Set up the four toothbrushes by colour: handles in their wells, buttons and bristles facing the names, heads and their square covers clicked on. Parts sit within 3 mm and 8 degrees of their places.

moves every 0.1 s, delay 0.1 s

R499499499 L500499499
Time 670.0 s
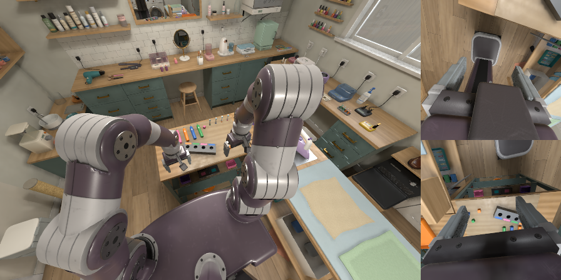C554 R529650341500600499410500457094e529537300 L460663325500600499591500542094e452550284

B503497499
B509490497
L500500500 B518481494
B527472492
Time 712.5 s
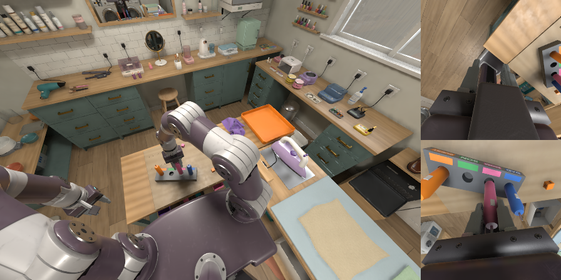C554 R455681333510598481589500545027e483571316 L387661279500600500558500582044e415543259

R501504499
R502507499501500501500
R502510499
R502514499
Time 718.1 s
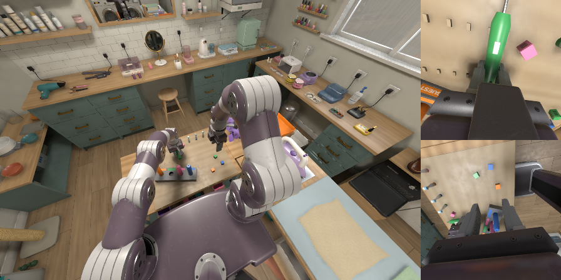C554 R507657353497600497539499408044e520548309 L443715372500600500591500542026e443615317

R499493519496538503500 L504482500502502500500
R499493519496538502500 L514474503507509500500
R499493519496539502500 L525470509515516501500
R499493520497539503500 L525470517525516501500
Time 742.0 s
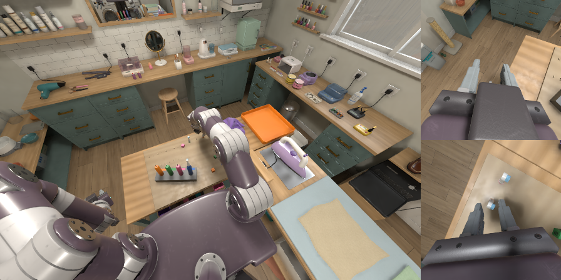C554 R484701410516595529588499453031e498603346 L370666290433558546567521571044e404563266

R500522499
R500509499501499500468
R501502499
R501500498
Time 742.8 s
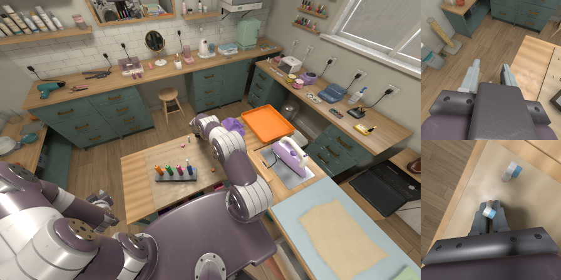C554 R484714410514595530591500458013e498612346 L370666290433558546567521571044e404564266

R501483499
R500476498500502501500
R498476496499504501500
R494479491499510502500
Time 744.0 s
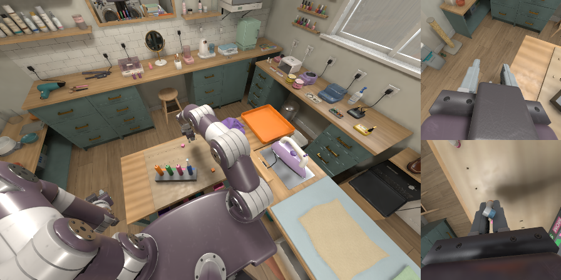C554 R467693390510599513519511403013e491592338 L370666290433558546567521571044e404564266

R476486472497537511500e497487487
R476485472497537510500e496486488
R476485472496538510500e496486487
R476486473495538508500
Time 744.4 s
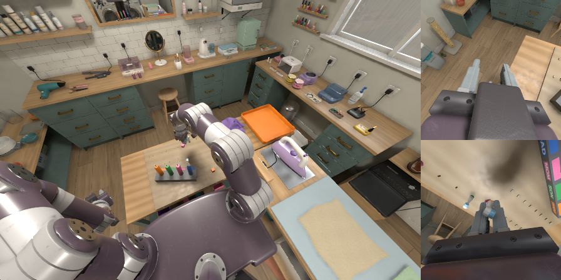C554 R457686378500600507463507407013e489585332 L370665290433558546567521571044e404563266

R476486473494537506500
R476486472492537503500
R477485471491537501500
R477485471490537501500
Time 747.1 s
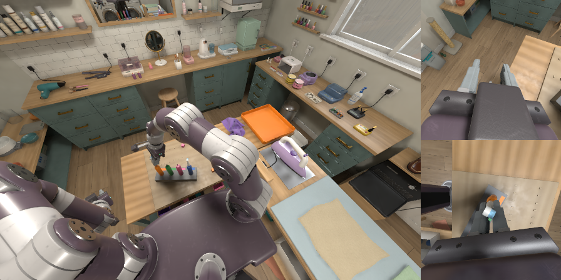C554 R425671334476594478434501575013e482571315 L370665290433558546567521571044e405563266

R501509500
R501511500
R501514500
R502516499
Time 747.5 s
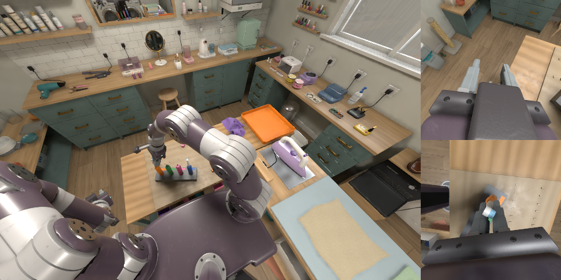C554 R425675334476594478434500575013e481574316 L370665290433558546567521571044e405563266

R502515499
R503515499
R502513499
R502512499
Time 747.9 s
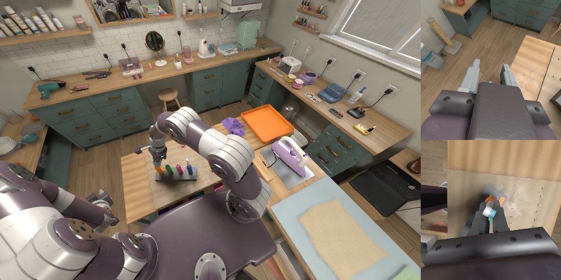C554 R425678336474594477434500575013e479577318 L370665290433557546567521571044e404563267

R502507499
R503501499
R502495499
R501490499
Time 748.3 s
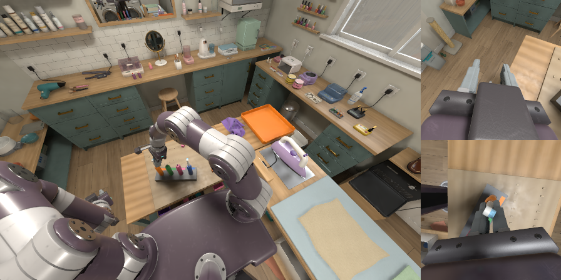C554 R426678335475594478434500575013e480576317 L370665290433558546567521571044e404563267

R502490498
hold
hold
hold
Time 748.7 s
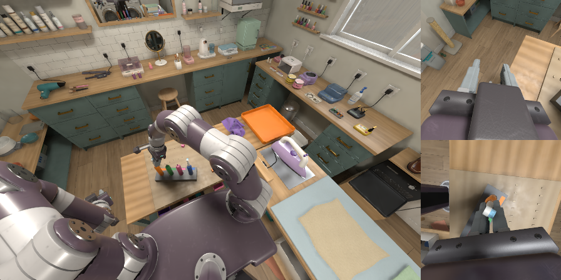C554 R426675334475594478434500575013e481574316 L370665290433558546567521571044e405563266

R501501500
R501504500
R502505500
R502505500
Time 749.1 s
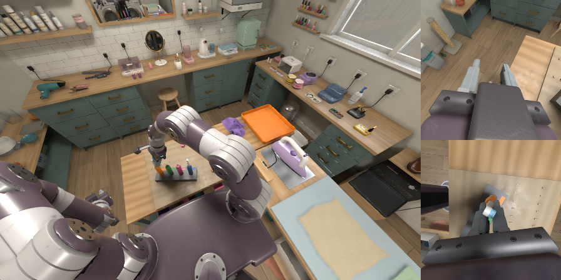C554 R426677334476594478434500575013e480575316 L370665290433558546567521571044e405563266

hold
R501500499500500500519
hold
hold
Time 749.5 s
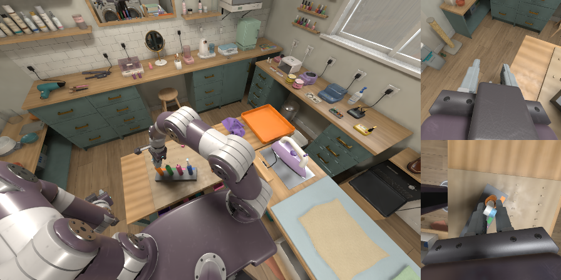C554 R425678334475594478434500575032e480576317 L370665290433558546567521571044e405563266

hold
R503499501
R510497507500499500500
R517495515501498500500
R525497528504492499500
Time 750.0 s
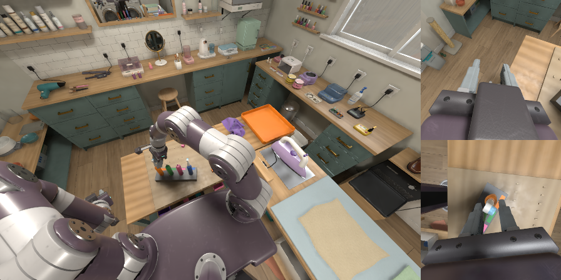C554 R427678336476594478433500574032e481576318 L370665290433558546567521571044e405563267

R530502541506484498500
R530510549509477498500
R528516553512472497500
R527518554514469497500
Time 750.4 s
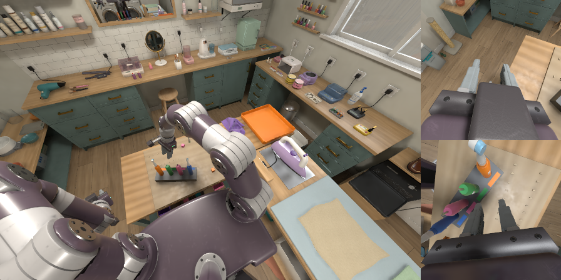C554 R438679352482596481418496558032e485578325 L370665290433558546567521571044e404563267

R527518554514469497500
R526517555514469496500
R526517555515469496500
R525518555515469497500
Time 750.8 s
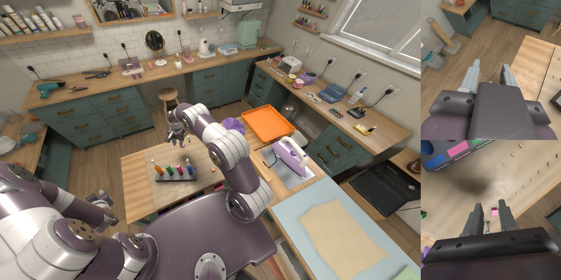C554 R449687376492599494401493513032e487589335 L370665290433558546567521571044e404563266

R523516552513470497500
R519512541511477498500
R513508528508484499500
R507503514505491499500
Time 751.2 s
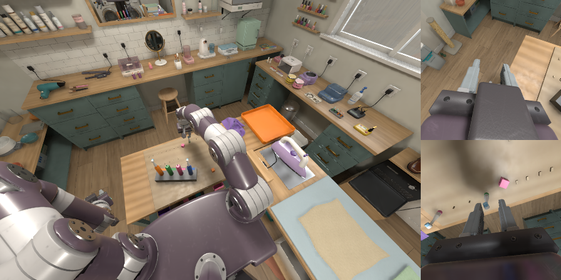C554 R459694397495600508404498471032e491599342 L370665290433558546567521571044e404563266

hold
hold
R500500500
hold
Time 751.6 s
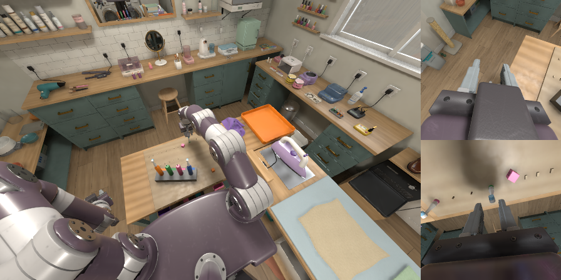C554 R460695401495599512407500463032e492601343 L370665290433558546567521571044e404563266

hold
hold
hold
R500498498
hold
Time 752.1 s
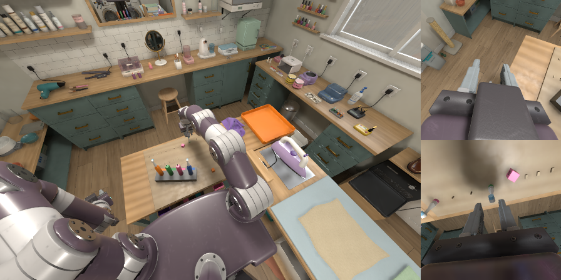C554 R460696401495599512407500464032e492601343 L370665290433558546567521571044e404563266

R500499499
hold
hold
R501510498500498500500
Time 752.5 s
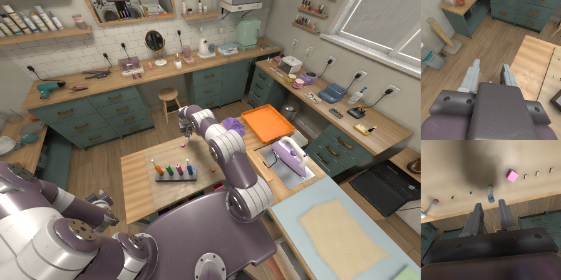C554 R460695401495599512407500464032e492601343 L370665290433558546567521571044e404563266

R500522498501496500500
R500533498501496500500
R500538499501497501500
R500529499
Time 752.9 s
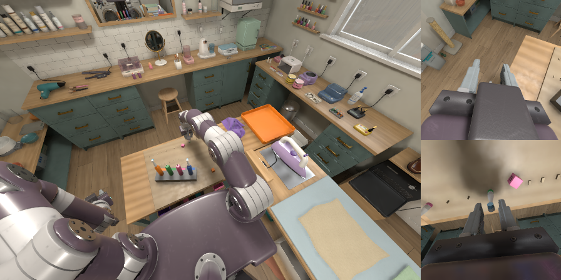C554 R459704401495599512409500460032e491608344 L370665290433558546567521571044e404563266

R501515499500499500468
R501505499
hold
hold
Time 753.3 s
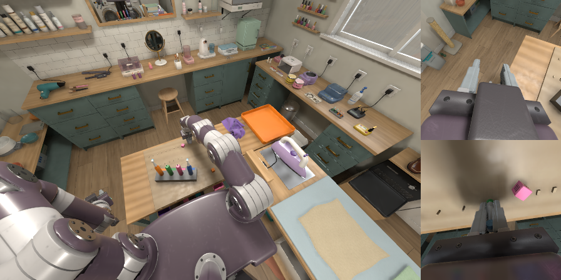C554 R459713401494599512409500458013e491616344 L370665290433558546567521571044e404563266

hold
hold
R501499499
R501490499
R501480498
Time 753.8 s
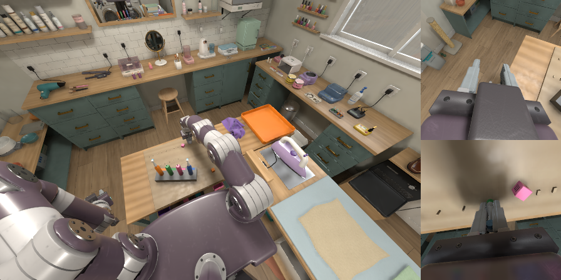C554 R459712401494599512409500458013e491616344 L370665290433558546567521571044e404563266

R500476496500498500500
R499476494500494500500
R495476486500484500500
R492475477500474500500
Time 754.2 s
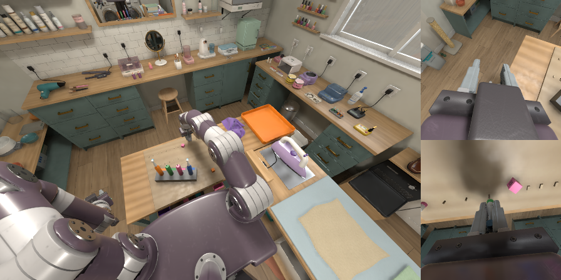C554 R459704400493599513411500454013e491606343 L370665290433558546567521571044e404563266

R490477471499467500500
R489480468499463499500
R489481467500462500500
R489481467499462500500
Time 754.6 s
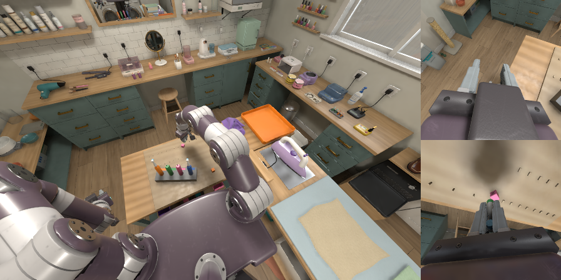C554 R454693386488599508448501415013e491593338 L370665290433558546567521571044e404563266

R489481466499461499500
R489481466499461500500
R489481466499461500500
R490481467500461500500
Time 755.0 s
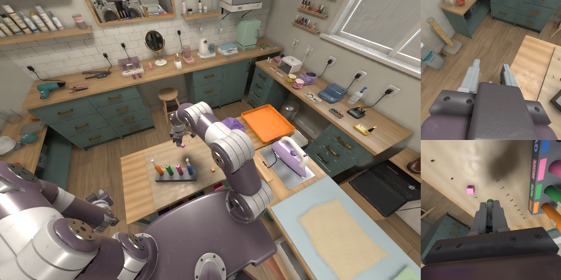C554 R449685372486599500503500400013e489583331 L370665290433558546567521571044e404563266

R490481467500462500500
R490481466499462500500
R490481467499461500500
R490481467500461500500
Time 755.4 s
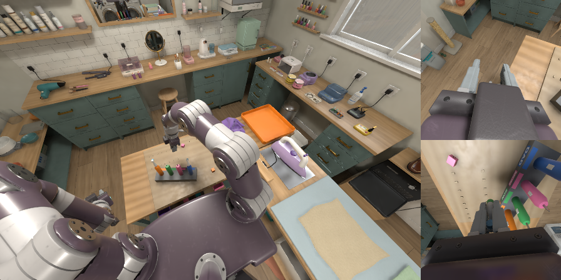C554 R444677358488599492558500418013e488576324 L370665290433558546567521571044e404563266

R491482467500461500500
R491482467499461499500
R493487465499462499500
R496493465500464500500
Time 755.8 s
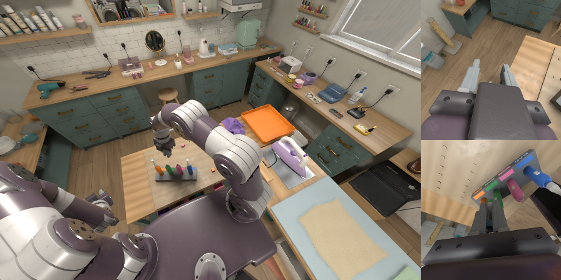C554 R440670344495599487593500464013e485571317 L370665290433558546567521571044e404563266

R499499471500472501500
R501502479499481500500
R502502489499490500500
R502500497
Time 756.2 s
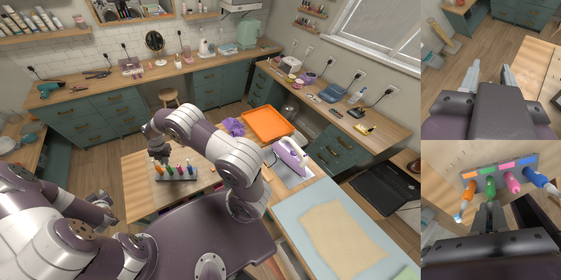C554 R439670333501599486600500501013e483568311 L370665290433558546567521571044e405563267

hold
R501499499500500500500
R501499499
R501501500
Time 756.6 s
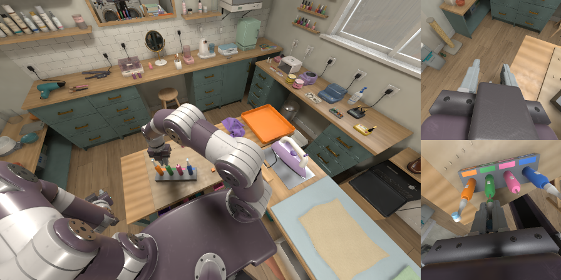C554 R439670332501599486600500503013e483568310 L370665290433558546567521571044e405563266

R501503500
R502505500500500499500
R502507500
R501509500
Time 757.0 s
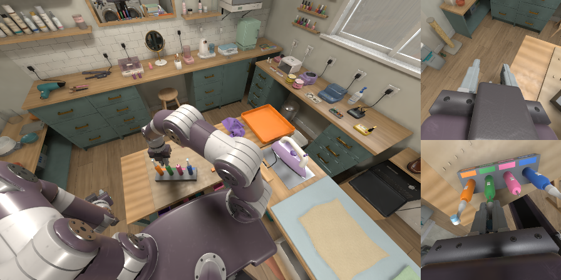C554 R439672333502599486600499503013e482569311 L370665290433558546567521571044e404563267

R501511499
R502513499
R502515499
R502515499
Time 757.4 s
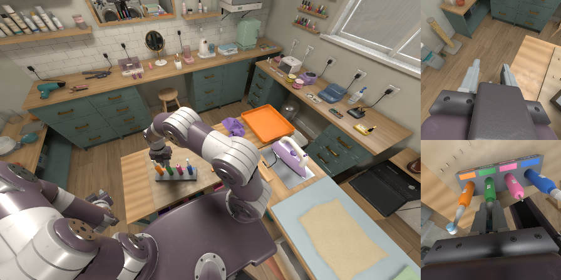C554 R439676333502599486600499503013e481572312 L370665290433558546567521571044e404563267

R502515499
R502513499500500500500
R503512499
R503507499
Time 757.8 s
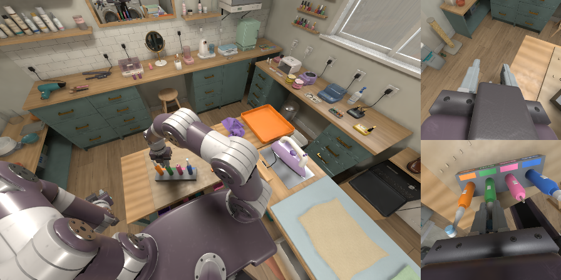C554 R438677334501599486600499503013e480574313 L370665291433557546567521571044e404563268

R502501500
R502495500
R502490499
R502490498
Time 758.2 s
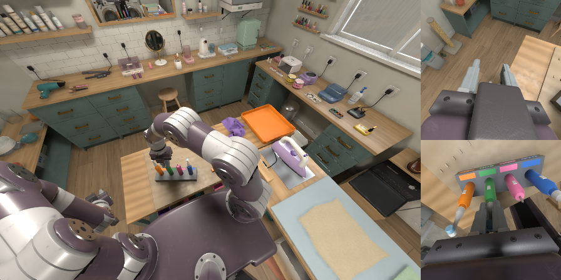C554 R439676333501599486600499503013e481572312 L370665290433558546567521571044e405563266

hold
hold
hold
hold
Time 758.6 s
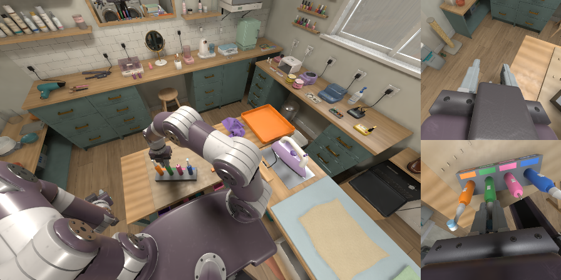C554 R439674333501599486600499503013e482571311 L370665290433558546567521571044e404563267

R501499500
R501500500
R501503500
R501505499
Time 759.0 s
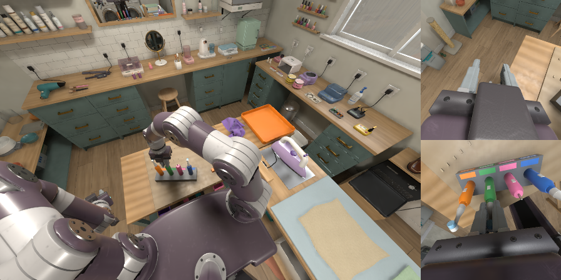C554 R439675333501599486600499503013e481571311 L370665290433558546567521571044e405563266

R501505499
R502504500
hold
R502500499500500500519
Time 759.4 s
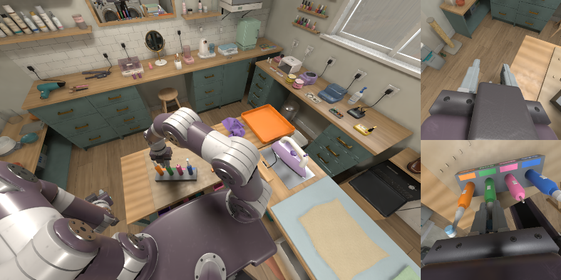C554 R439677333501599486600499503013e481573312 L370665290433558546567521571044e405563266

hold
hold
hold
R501498505
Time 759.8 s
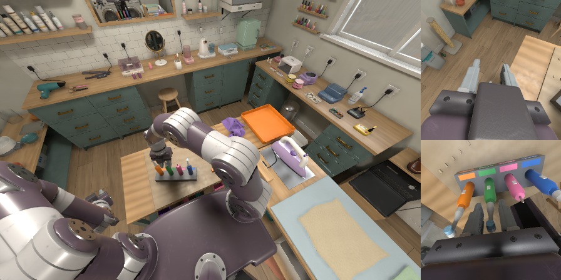C554 R439677333501599486600499503032e481573312 L370665290433558546567521571044e405563266

R502495515
R507495529502501500500
R516498542504502500500
R526504548506502500500
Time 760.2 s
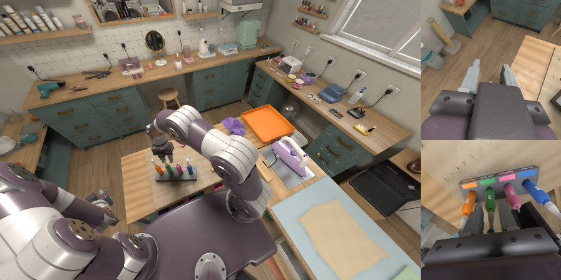C554 R441676342501599488600499502032e482574315 L370665290433558546567521571044e405563267

R535509549508503500500
R539513548509504499500
R541513548510504499500
R541513548510504499500
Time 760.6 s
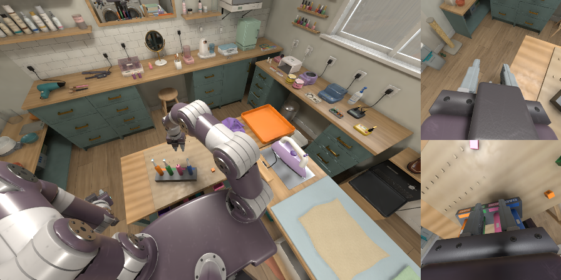C554 R455681363502600498600498497032e488576324 L370665290433558546567521571044e404563266

R540514548510504499500
R540514548510504499500
R541513548510504499500
R541513548510503499500
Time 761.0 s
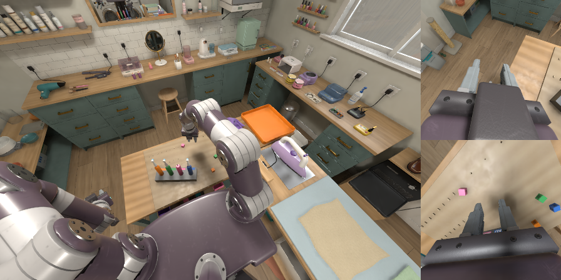C554 R472687385503599511600498491032e496581333 L370665290433558546567521571044e404563266

R540513548510503499500
R540512548510504499500
R540512547510504499500
R535510541509503499500e518525513 Le499500501
